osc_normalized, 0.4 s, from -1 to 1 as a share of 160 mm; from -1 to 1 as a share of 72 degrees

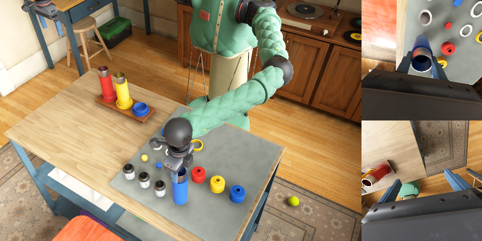R 781 -496 327, 0 0 -100, 0 -100 0, 110. L 1011 436 189, 0 0 -100, -100 -9 0, 47. Base. Camera 1510 827 1080, -56 -43 -71, -60 80 -1

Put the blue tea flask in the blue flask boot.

[-0.007, 0.002, 0.006, 0.000, 0.000, 0.000, -1.00, -0.367, -0.357, 0.181, 0.000, 0.000, 0.000, 0.35, 0.000, 0.000, 0.000]
